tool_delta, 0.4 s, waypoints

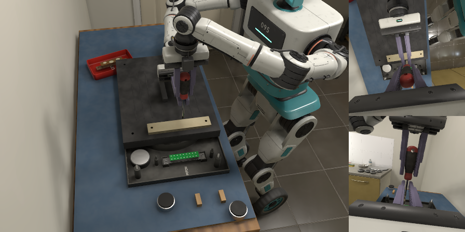R 35 795 794, 17 6 -98, -99 0 -17, 13. L 36 748 791, 0 100 0, 99 0 17, 32. Base. Camera 1020, 1 74 67, 100 -1 0

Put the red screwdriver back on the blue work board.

R501500500500500500487 L500500500500500500522 B500500500
